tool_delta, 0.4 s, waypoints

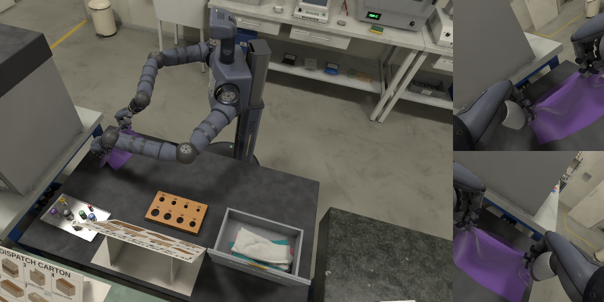R -455 1111 1032, -7 99 -14, -97 -4 23, 0, tips 12 43 120, 21 43 123, 2 50 125, -11 44 119, -28 49 109. L -503 1110 883, 2 99 16, 92 4 -39, 0, tips 16 -34 124, 21 -48 125, 3 -48 125, -13 -47 121, -28 -49 109. Base. Camera 2005, 5 77 63, 100 -6 0

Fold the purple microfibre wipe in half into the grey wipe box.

R497507457501500495500t508532481i497481488m504487493r500501500l500500500 L516499461501500494500t506456476i497525486m502513492r500500500l500500500 B500500500
